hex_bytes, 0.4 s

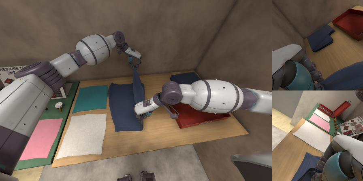R 29 546 238, -8 100 -1, -100 -8 -3, 0, tips 21 46 154, 25 66 155, 9 56 79. L -6 473 649, 1 100 0, -98 1 -19, 0, tips 22 -45 153, 32 -62 155, 6 -61 153. Base. Camera 696, 0 77 64, 100 0 0

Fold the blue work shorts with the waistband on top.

8079B68908098067BBFFF8008008008008008008008008007AEAE78BF7F580E84FFFF800800800800800800800800800800800800
